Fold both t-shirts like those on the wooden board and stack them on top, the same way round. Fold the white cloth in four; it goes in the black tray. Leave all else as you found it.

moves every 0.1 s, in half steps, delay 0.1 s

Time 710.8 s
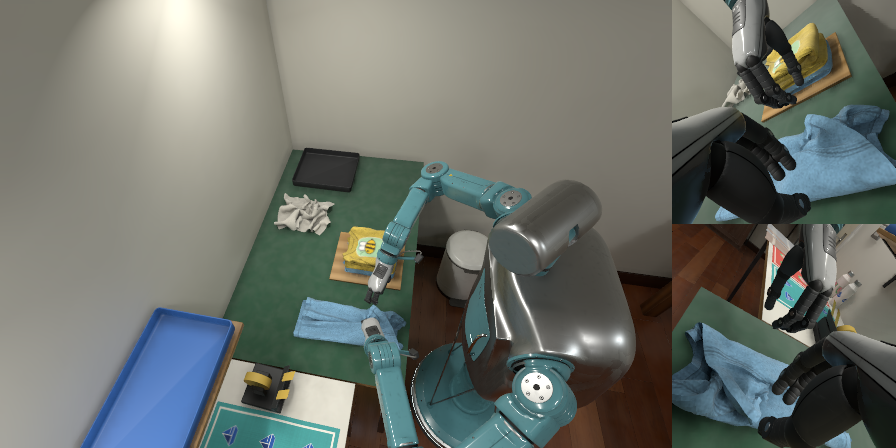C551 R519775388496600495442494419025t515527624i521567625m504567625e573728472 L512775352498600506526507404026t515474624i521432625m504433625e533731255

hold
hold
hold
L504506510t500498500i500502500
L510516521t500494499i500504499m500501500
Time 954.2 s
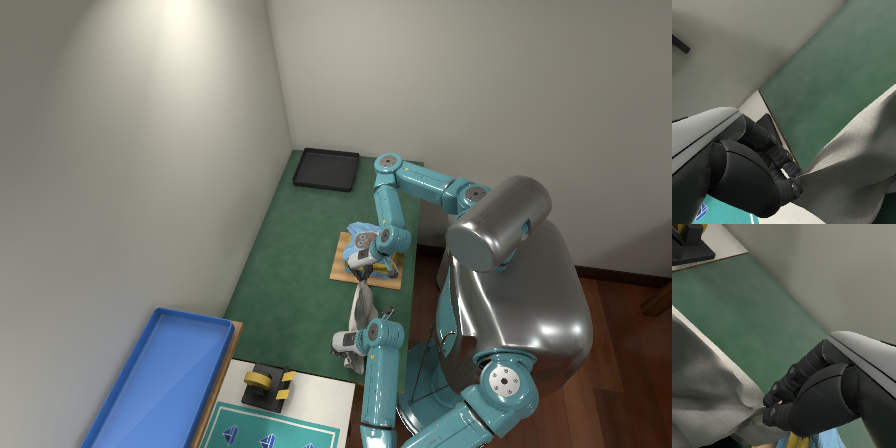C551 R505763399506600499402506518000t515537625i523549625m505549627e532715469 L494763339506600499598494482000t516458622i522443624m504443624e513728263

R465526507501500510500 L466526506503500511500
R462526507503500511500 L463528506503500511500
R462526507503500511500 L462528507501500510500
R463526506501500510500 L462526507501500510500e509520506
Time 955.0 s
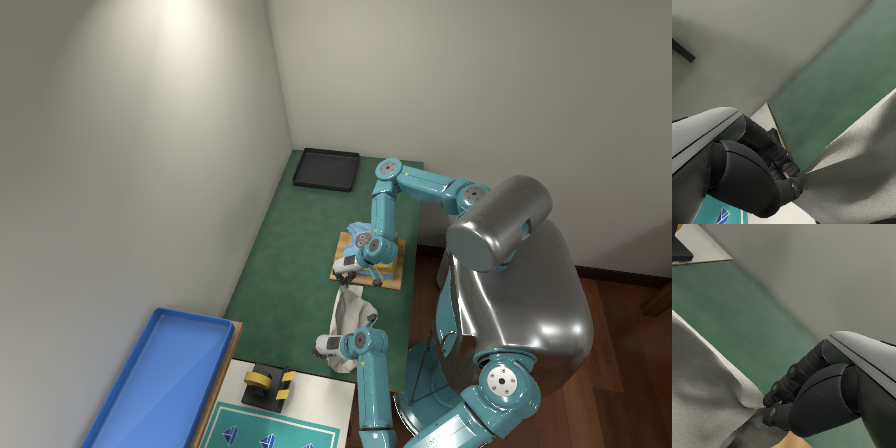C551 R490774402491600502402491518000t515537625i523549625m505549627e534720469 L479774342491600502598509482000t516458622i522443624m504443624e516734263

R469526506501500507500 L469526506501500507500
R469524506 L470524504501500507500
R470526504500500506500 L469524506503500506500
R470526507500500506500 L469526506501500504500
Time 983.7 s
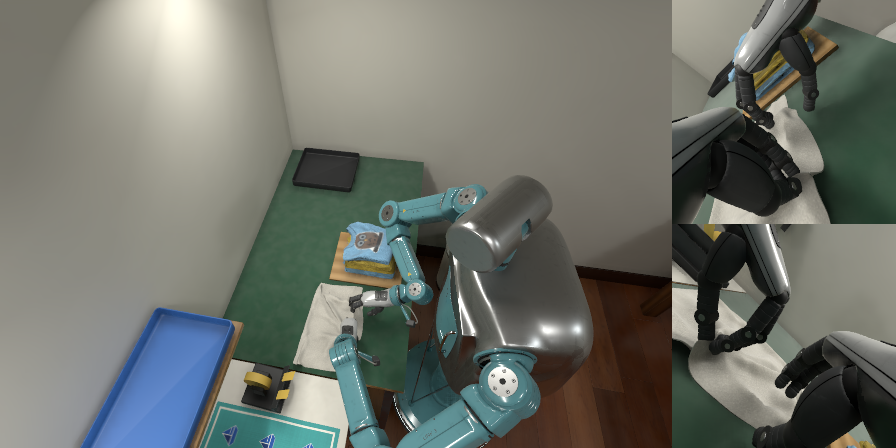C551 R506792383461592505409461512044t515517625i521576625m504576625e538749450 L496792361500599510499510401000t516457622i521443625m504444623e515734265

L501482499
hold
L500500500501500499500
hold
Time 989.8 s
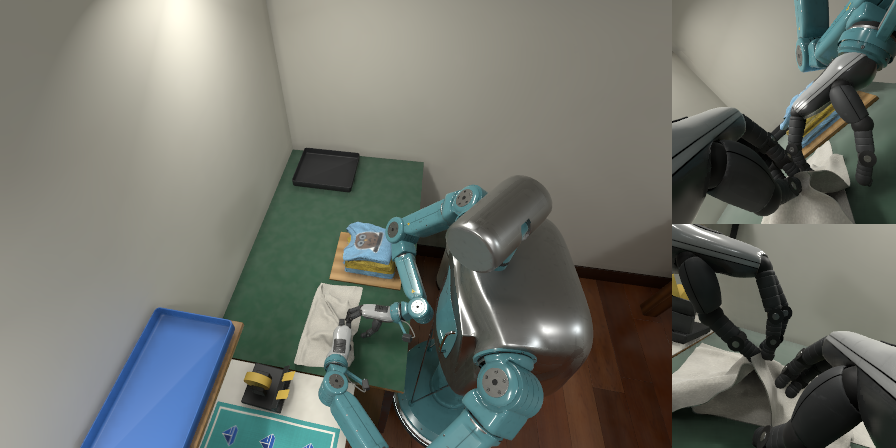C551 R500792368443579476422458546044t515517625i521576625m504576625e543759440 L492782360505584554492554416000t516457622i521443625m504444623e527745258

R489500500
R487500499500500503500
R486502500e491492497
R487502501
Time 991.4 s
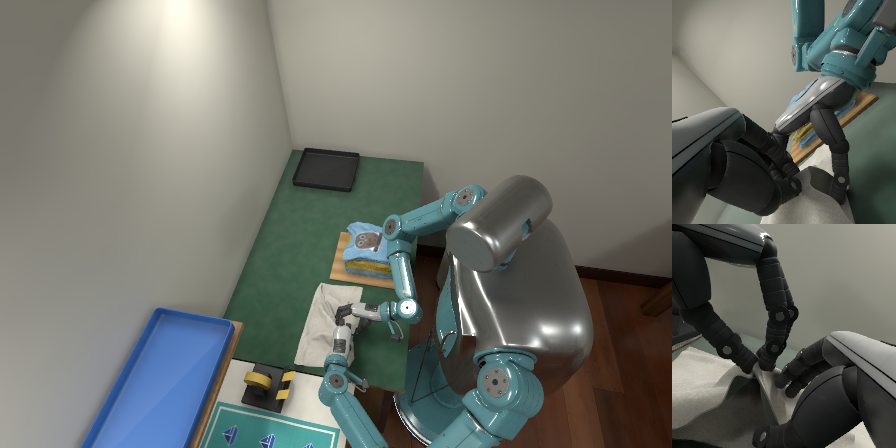C551 R492792370441578481424453545044t515517625i521576625m504576625e540756440 L492782360505584554492554416000t516457622i521443625m504444623e527744259

R500500511504502499500
R499500510506502500500
R497500511
R497500511504502499500
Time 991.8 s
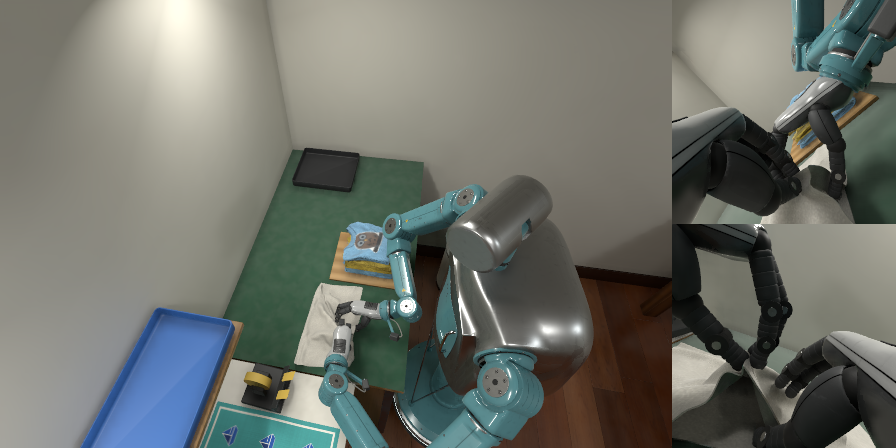C551 R492792373441579484424452544044t515517625i521576625m504576625e540756441 L492782360505584554492554416000t516457622i521443625m504444623e527744259

R497500511504502499500
R497500511507500499500e492492503
R497500511508498497500
R497500511508498497500
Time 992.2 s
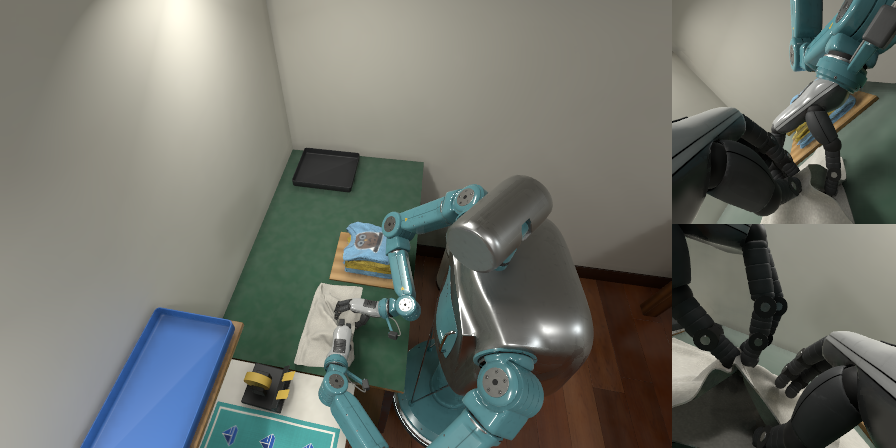C551 R491792375442580488424451543044t515517625i521576625m504576625e540755442 L492782360505584554492554416000t516457622i521443625m504444623e527744259

R497500511506498497500
R499500510507498496500
R497500509508498497500 Lm500501500
R496500510508500497500
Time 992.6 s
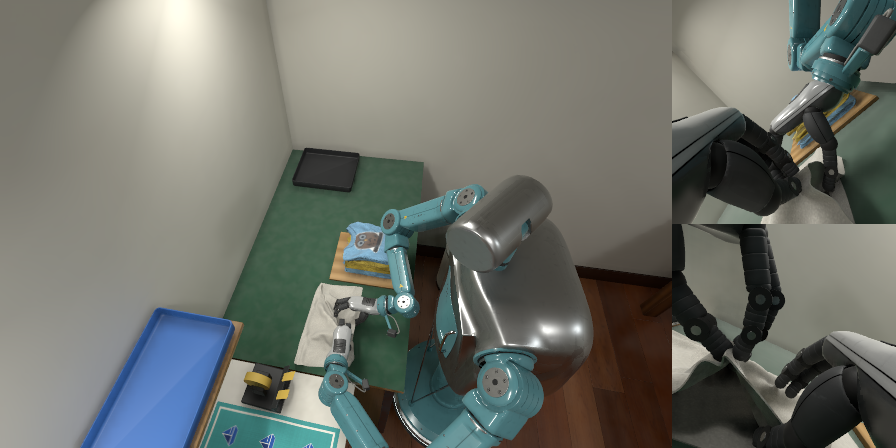C551 R491793378444582491422451539044t515517625i521576625m504576625e539754444 L492782360505584554492554416000t516457622i521443625m504444623e527744258

R496500510508500497500
R497500509508498497500
R497500509508498497500 Lm500501500
R499500507507498496500
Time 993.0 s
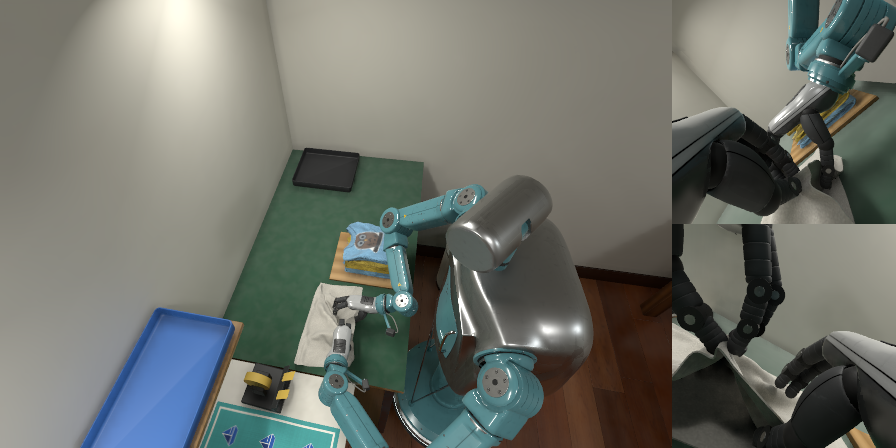C551 R490793380446584496421450535044t515517625i521576625m504576625e538753445 L492782360505584554492554416000t516457622i521443625m504444624e527744258

R499498504507498496500
R499500504507498499500 Lt501491497
R500500503507500499500
R500500503504500499500
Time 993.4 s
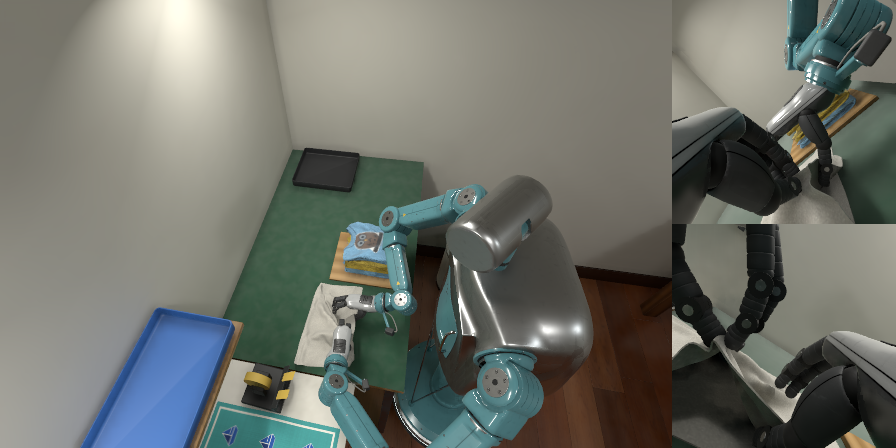C551 R490793381447585500419450531044t515517625i521576625m504576625e538752445 L492782360505584554492554416000t516457622i521443625m504444624e527744258

Li499510497m500502500
hold
Lm500502499
Lt501490496i500511496m500502499
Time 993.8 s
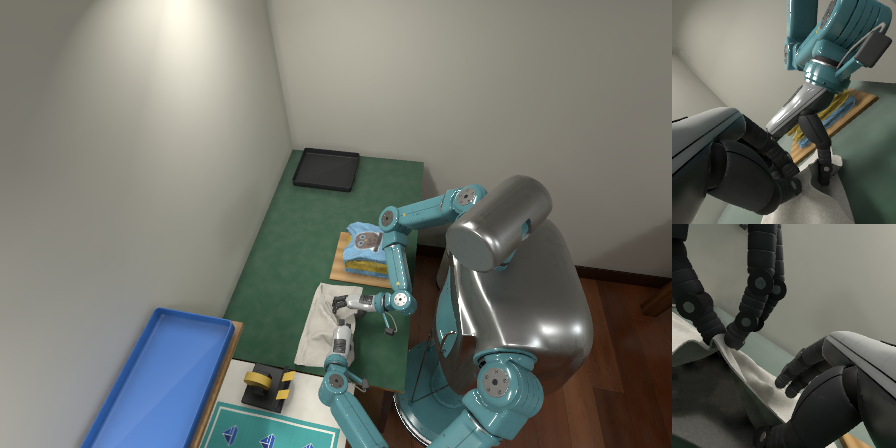C551 R490793381448585501419450531044t515517625i521576625m504576625e537752445 L492782360505584554492554416000t516457623i521443625m504445624e527744258

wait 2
R500500503501500499500 L500504500497500500500
R500500508504500499500 L501506501494500500500
R502500516504498499500 L504510504490502501500
R503500517506498497500e497488514 L504512504487502501500
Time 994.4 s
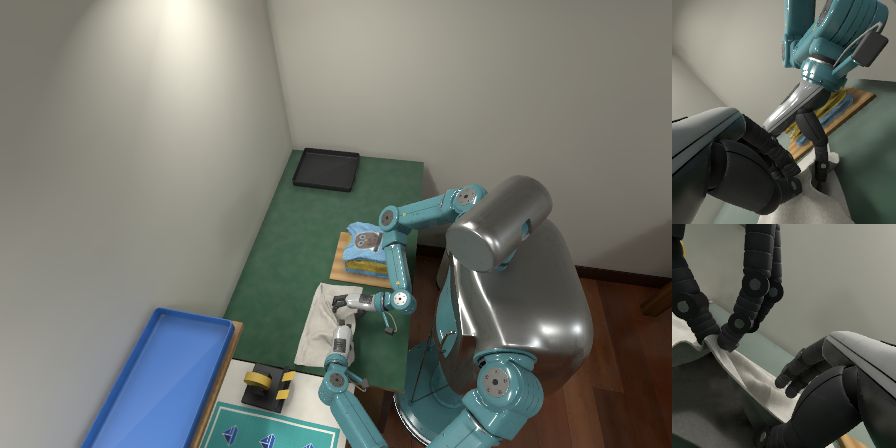C551 R490793383448586502419450530044t515517625i521576625m504576625e537751446 L492783360505586551492552415000t516457623i522444625m504445624e526744259

R503500520506500497500e496488513 L504512504484500502500
R502500518506500497500 L504512504484500502500e480478503
R504502518506498497500 L506512503484500502500e480478503
R503500520506498497500 L504512504484500502500e483482506
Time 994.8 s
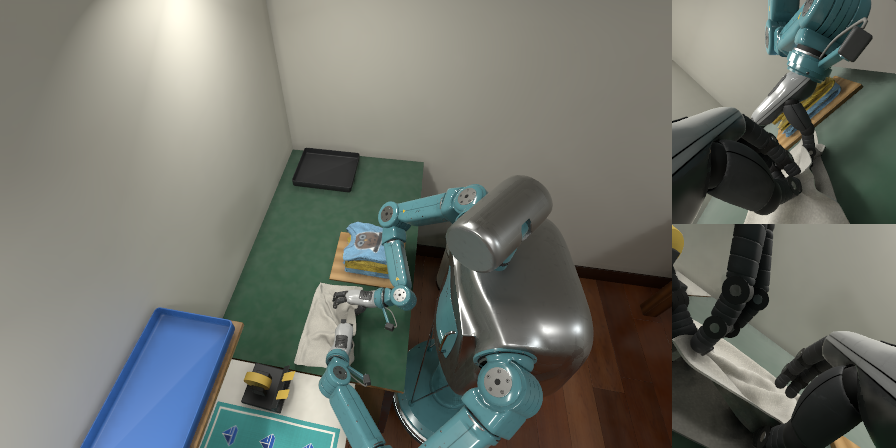C551 R491793386450586505417451527044t515517625i521576625m504576625e537749449 L493786361504591542491542410000t516457623i522444625m504445624e523741260

R503500520506500497500 L504514504486500500500e484486507
R502500518506500497500 L504512504487500501500
R502500518507500499500 L506514503486500503500
R503500517507498499500 L506512503484500502500
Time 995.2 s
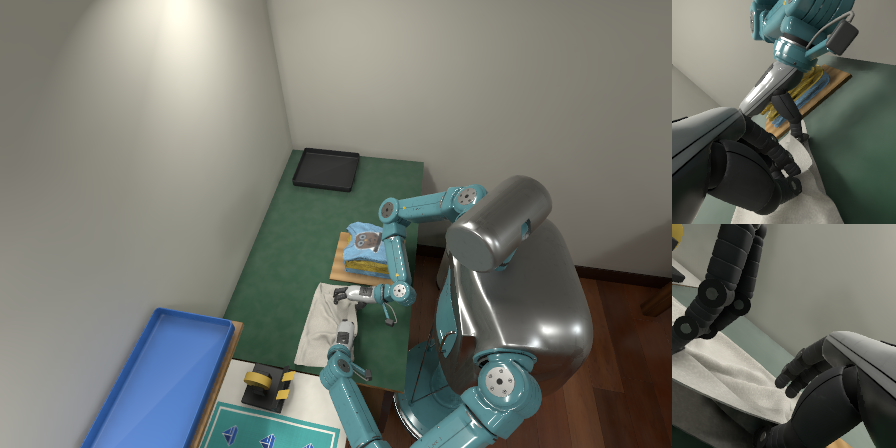C551 R491793391452587508416451525044t515517625i521576625m504576625e538748452 L494789361503595532491533406000t516457623i522444625m504445624e520738261

R503500517506498497500 L503512503486500500500
R503500517506500497500 L503510503487500501500
R501500513 L503508503490500501500
R501500507501500499500 L503506503493500501500
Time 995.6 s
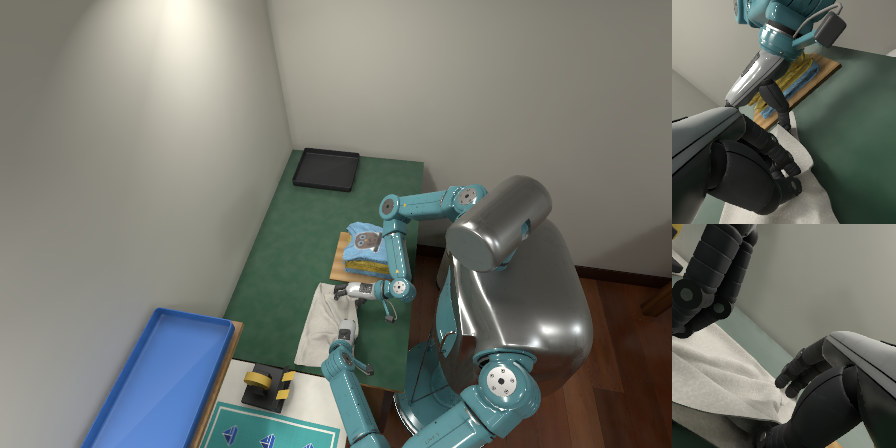C551 R492793394453587512415451522044t515517625i521576625m504576625e538747454 L495792362502597523491523403000t516457622i522444625m504445624e517735263

R501500504
hold
L500500500
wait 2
R500500506501500499500
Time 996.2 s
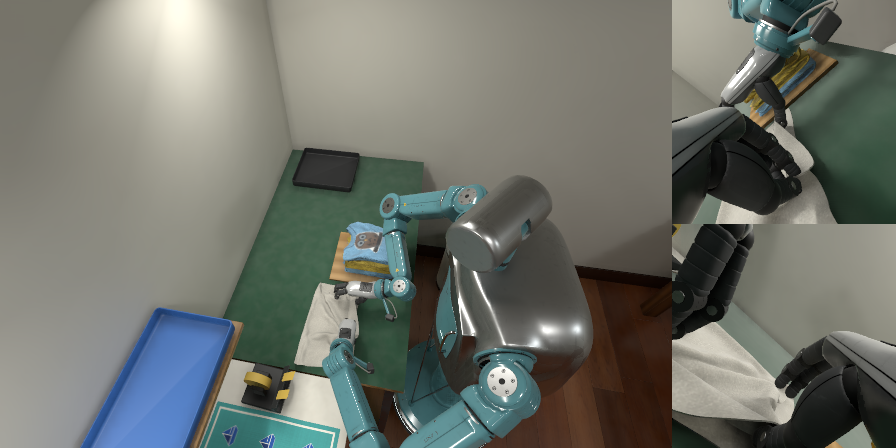C551 R492793395453588512415452522044t515517625i521576625m504576625e539746455 L495792362502598521490521403000t516457622i522444625m504445624e516735264

R500500511504502499500
R500500517506502497500
R500500517506502497500
R500500514503502497500
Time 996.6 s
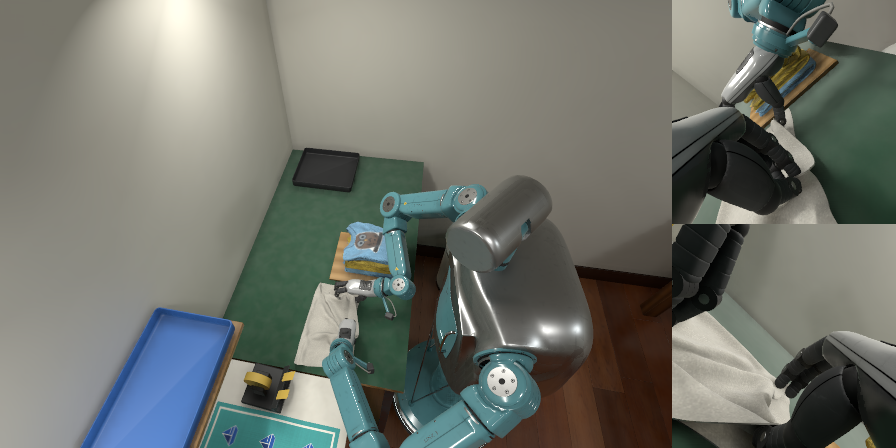C551 R492793398455588515415452521044t515517625i521576625m504576625e539746456 L495792362502598521490521403000t516457622i522444625m504445624e516735264

R501500513503502497500
R501500510
hold
hold
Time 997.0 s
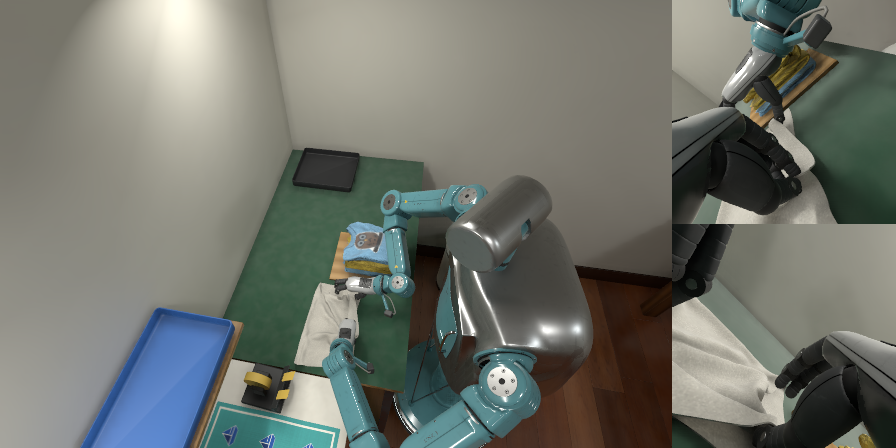C551 R492793400456588517414453521044t515517625i521576625m504576625e540745458 L495792362502598521490521403000t516457622i522444625m504445624e516735264

hold
R503502500499502501500t500502500
R506504500t500506499i500497500m500498500
R506504500t500503500i500498500e497498497
R507504499t500505500i500493500m500492500
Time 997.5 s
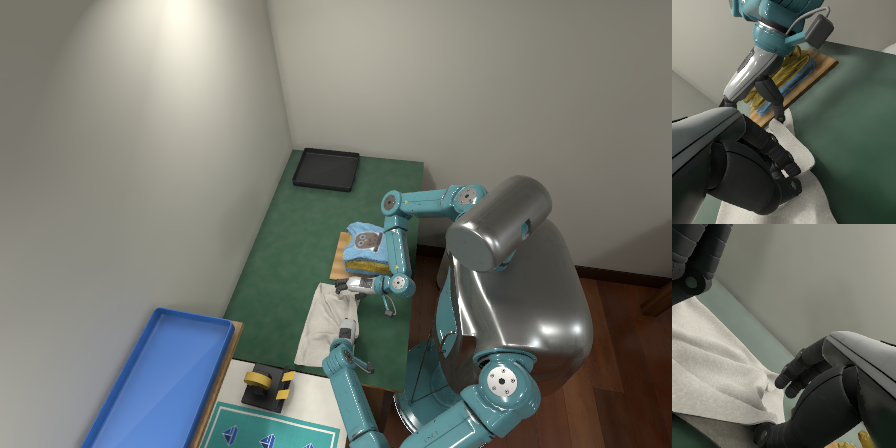C551 R493793400456588517415453523040t515520624i521575625m504575625e540745458 L495792362502598521490521403000t516457622i522444625m504445624e516735264

R507502499t500504500i500495500m500495500
R507502499t500507500i500493500m500493500
R506502497t500504500i500495500m500495500
R506504497t500506500i500493500m500493500
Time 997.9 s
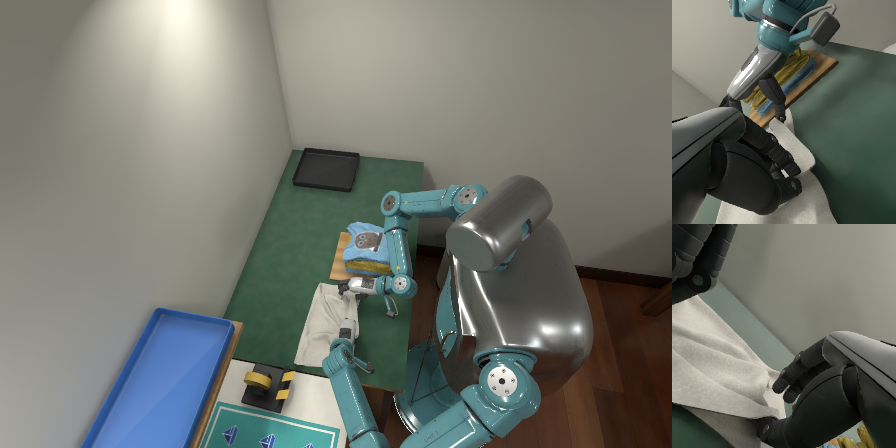C551 R494794400456588517415453522027t515526624i521568625m504568625e540745457 L495792362502598521490521403000t516457622i522444625m504445624e516735264

R507504499
R507504499t500505500i500495500m500495500
Rt500504500i500495500m500495500
R504502499t499505500i500495500m500495500
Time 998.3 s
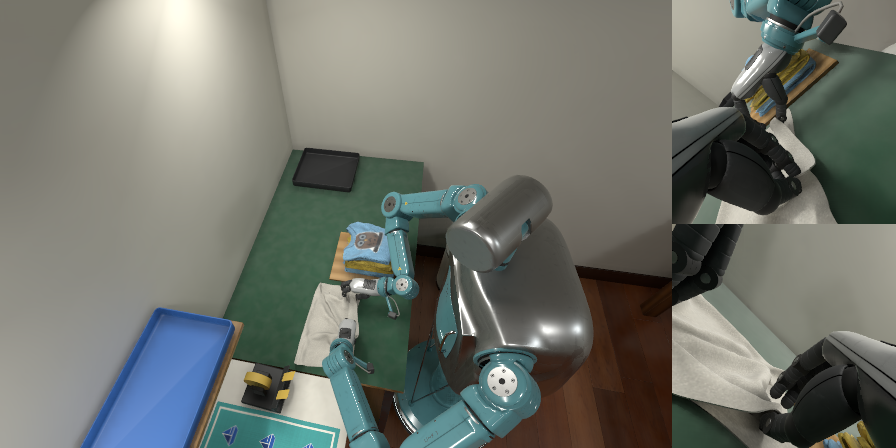C551 R496794400456588517415453522015t516531625i521562625m504562625e540746457 L495792362502598521490521403000t516457622i522444625m504445624e516735264

Rt499505500i500495500m500495500
Rt500505500i500495500m500494500
Rt500505500i500495500m500494500
Rt500505500i500494500m500494500
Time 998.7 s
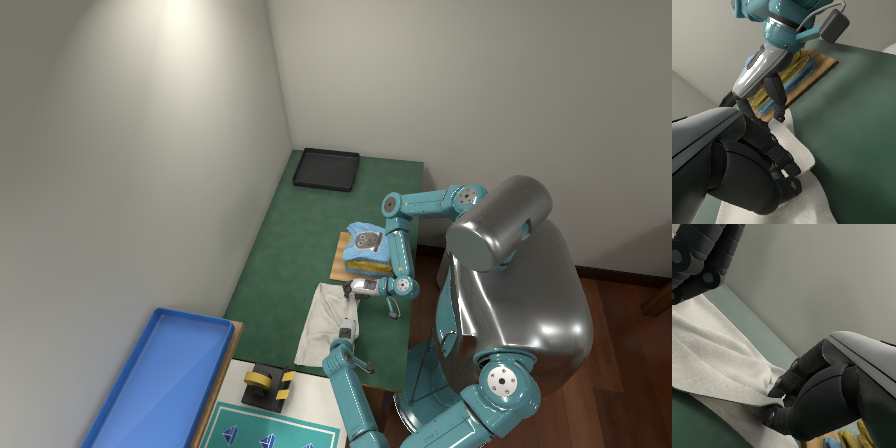C551 R496795399456588517415453522003t515537625i521556626m504555626e541747457 L495792362502598521490521403000t516457622i522444625m504445624e516735264

Rt500505500i500494500m500494500
Rt500506500i500493499m500494500
Rt500508499m500495499
Rt501509497i499493498m500496498
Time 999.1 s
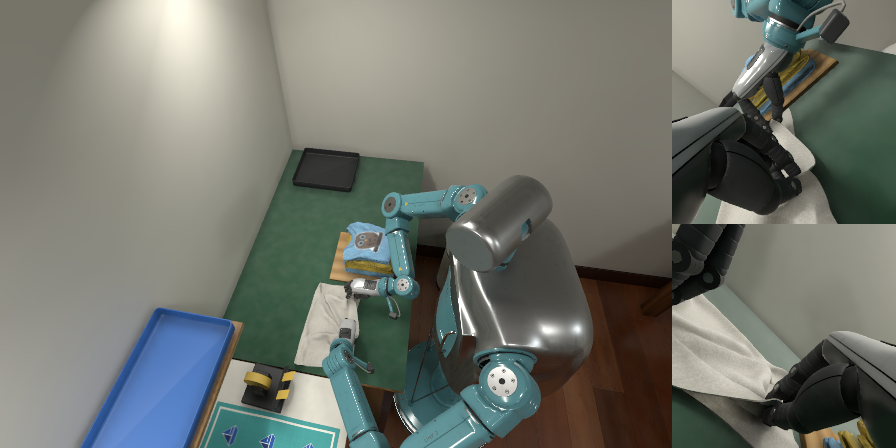C551 R496795399456588517415453522000t515538626i521552626m504550627e541747457 L495792362502598521490521403000t516457622i522444625m504445624e516735264

Rt501516495i499489496m501494497
Rt502521492i498485494m501493496
Rt502522492m501493496
hold
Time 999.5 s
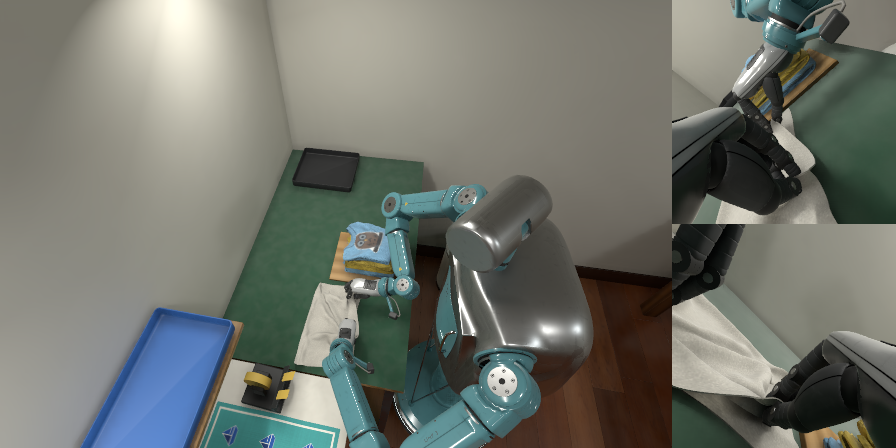C551 R496795399456588517415453522000t515538626i521550626m504548626e541747457 L495792362502598521490521403000t516457622i522444625m504445624e516735264

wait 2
R504494499500498497500
R507488499499498493500
R510484499499498490500
R510484499499496490500
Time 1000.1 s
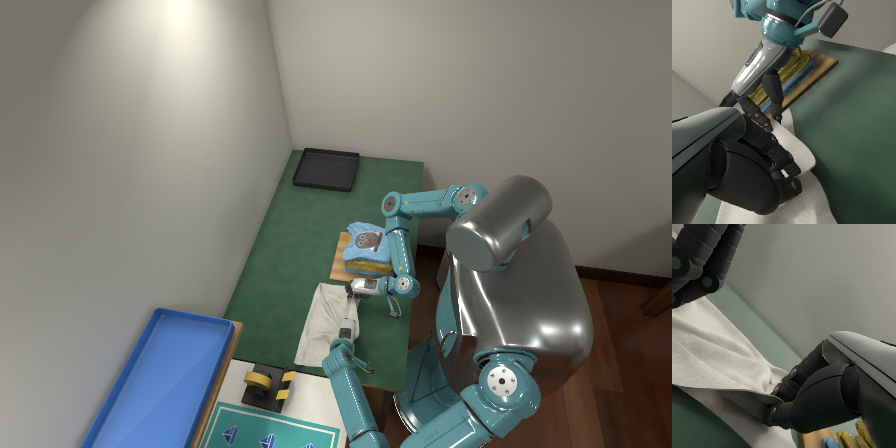C551 R497793399458589516413455522000t515538626i521550625m504548626e540746458 L495792362502598521490521403000t516457622i522444625m504445624e516735264

R510484499497496492500
R510486499497496492500
hold
R500496500500500497500
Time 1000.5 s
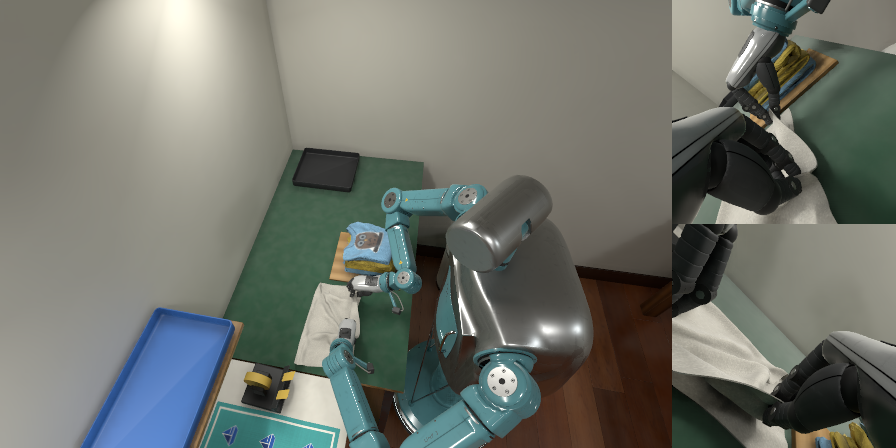C551 R499790399463592513410461520000t515538626i521550625m504548626e540744460 L495792362502598521490521403000t516457622i522444625m504445624e516735264

hold
R500500500
hold
hold
hold
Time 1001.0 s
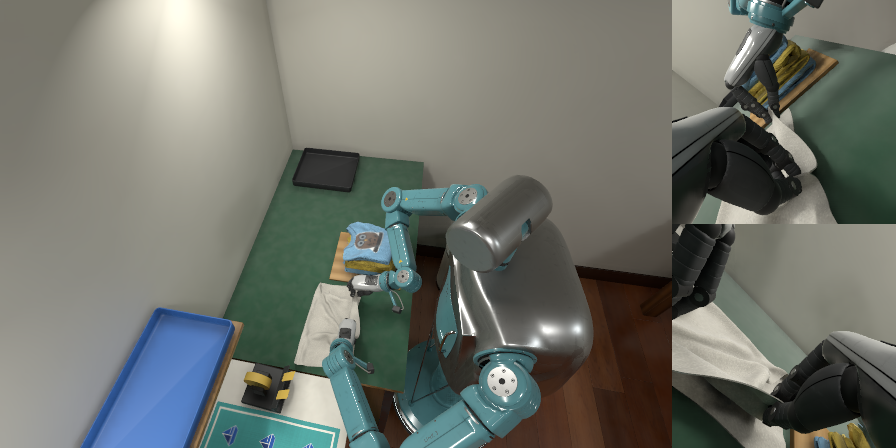C551 R500790399464593513410462520000t515538626i521550625m504548626e540744460 L495792362502598521490521403000t516457622i522444625m504445624e516735264

hold
R506502500 L501506501492498500500
R511506497 L503510500486496500500
R514508497 L503512500482496502500
R514508497 L503512500482496502500
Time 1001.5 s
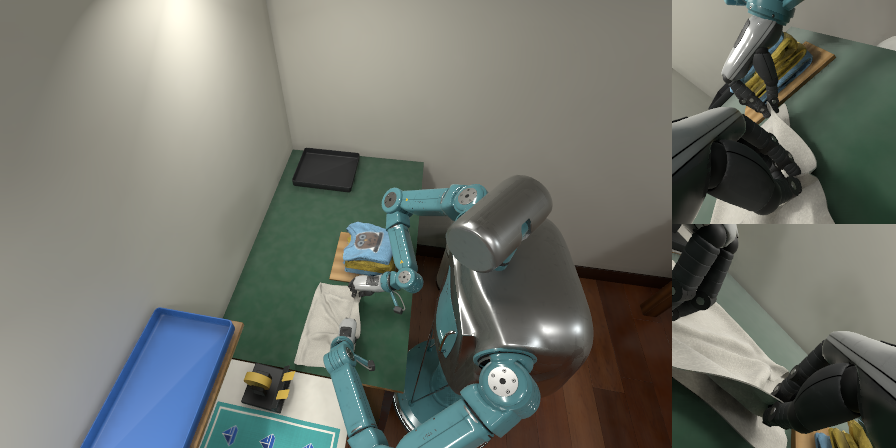C551 R501791399465593513410462520000t515538626i521550625m504548626e541744460 L495794362502599514492514401000t516457622i522444625m504445624e515734266

R514506497 L503512500482496502500
R511506497e500502497 L503512500482496502500
R507504499e497498497
L500504500
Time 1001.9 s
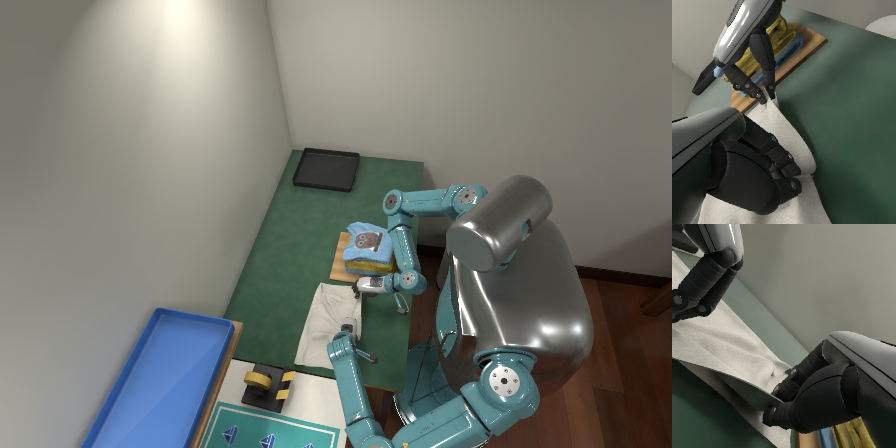C551 R504792398464593513410462520000t515538626i521550625m504548626e542746459 L496796361500600501495501400000t515457622i522444625m504445624e512732269

L500502500500498500500
hold
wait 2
R501502501 Lt501491497i499508497
R503502506 L500502500t501498499i499504498m500499500
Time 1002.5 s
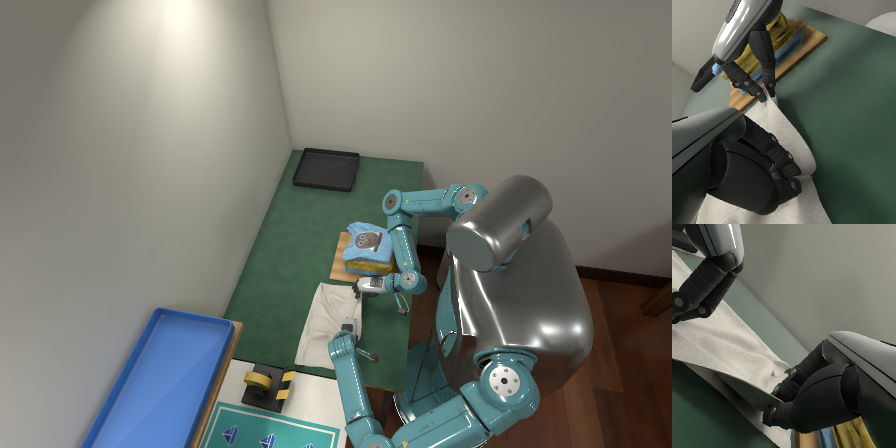C551 R504792398465593514410462520000t515538626i521550625m504548626e541745459 L496796361500600501496501400000t515457622i522444625m504445624e512732270

R503502508 Lt500508501i499496500m500494501
R503502508 L500502500t500509502m500496502
R503502506 Lt500514502i500491501m500492501
R503502506 Lt500507501i500496500m500497500
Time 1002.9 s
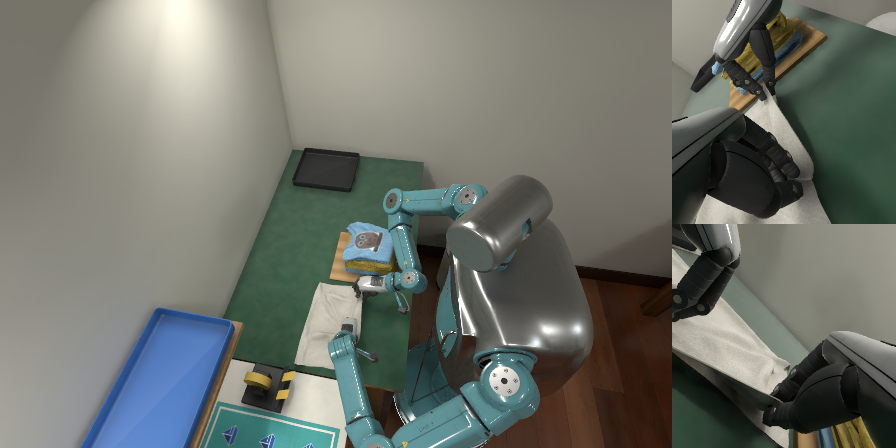C551 R504793399464593513410462520000t515538626i521550625m504548626e542745460 L496797361500600501496501400005t515462623i521442625m504441625e512732270

R503502508 Lt500507500i500494500m500493500
R503502508 Lt500502500i500499500m500497500
R503502508 Lt500504500i500496500m500495500
R503502506
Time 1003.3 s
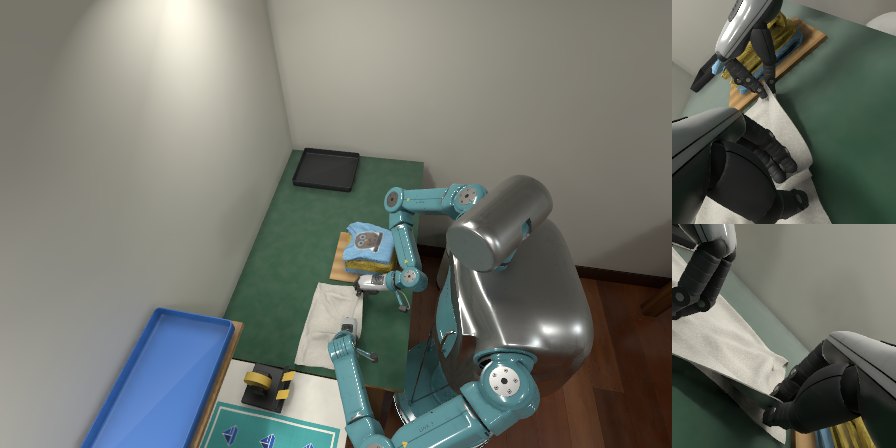C551 R505793401464593513410462520000t515538626i521550625m504548626e543745461 L496797361500600501496501400020t515471624i521435625m504435625e512732270

R503504506 Lt500505500i500496500m500496500
R503504506 Li500497500
R503502508 Lt500504500
R503500508
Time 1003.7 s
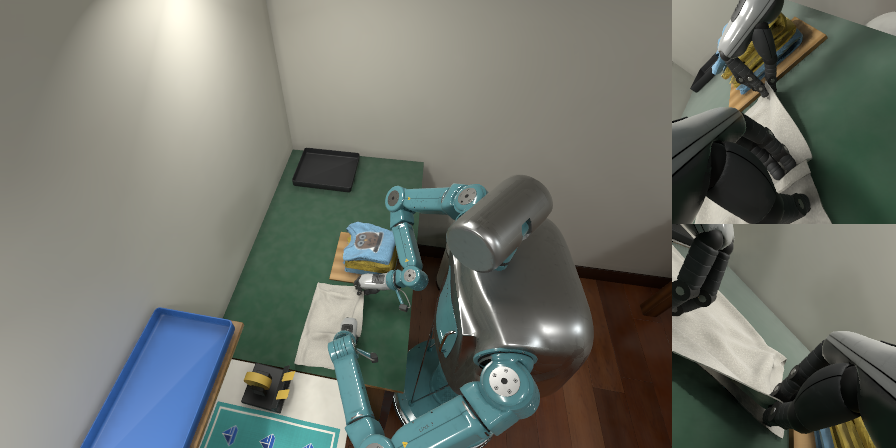C551 R505794402465593514410462520000t515538626i521550625m504548626e544745463 L496797361500600501496501400028t515475624i521432625m504431625e512732270

hold
Lt500500501
Lt500499500
hold
hold
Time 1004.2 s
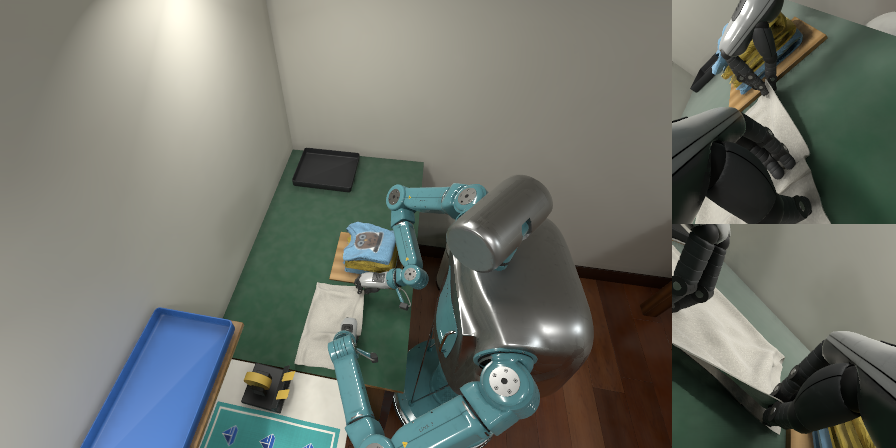C551 R506794403465593514410462520000t515538626i521550625m504548626e545744464 L496797361500600501496501400030t515476624i521431625m504431625e512732270

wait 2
R500502500 L499490499
R497502500 L497478500
R496502501 L493472501e490480499
R496500501 L489476503
R496502501 L483484506500498500500
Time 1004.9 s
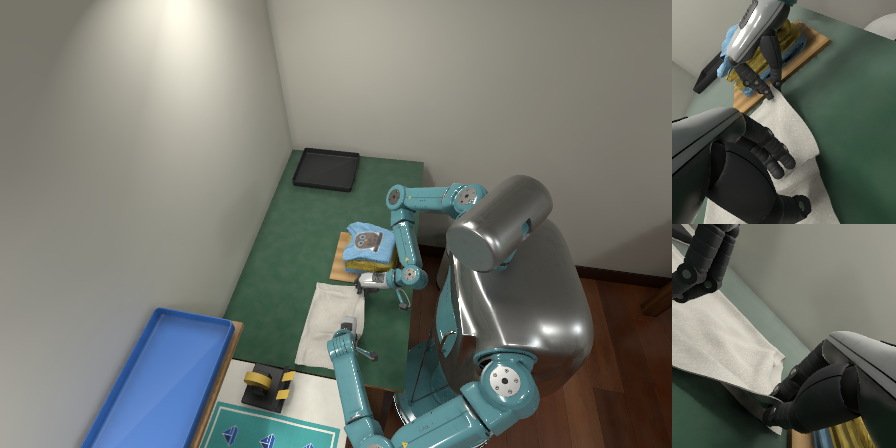C551 R505794403465593513410462520000t515538626i521550625m504548626e545744464 L495793361500600501496501400030t515475624i521431625m504431625e511730269

R496502501 L476492510500496500500
R496502501 L469496514500496500500
R494502503 L463498517500496500500
L459498521500494500500
